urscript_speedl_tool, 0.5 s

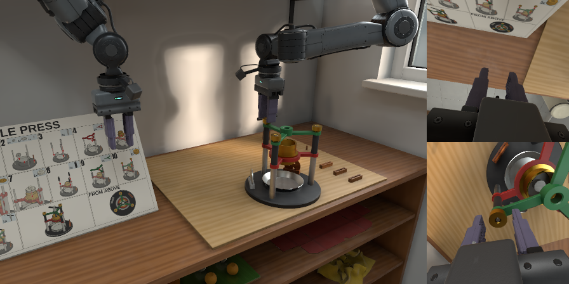R 164 284 966, 0 100 0, 33 0 -95, 44. L -218 267 709, 0 100 0, 86 0 51, 30. Base. Camera 505, 0 36 93, 100 1 0

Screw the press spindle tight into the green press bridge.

speedl(in_tool([0.094, -0.161, -0.015, 0.00, 0.00, -0.34]), a=5) # right
rq_move(136) # right
speedl(in_tool([0.000, 0.000, 0.000, 0.00, 0.00, 0.00]), a=5) # left
rq_move(173) # left
set_base([0.000, 0.000, 0.000])
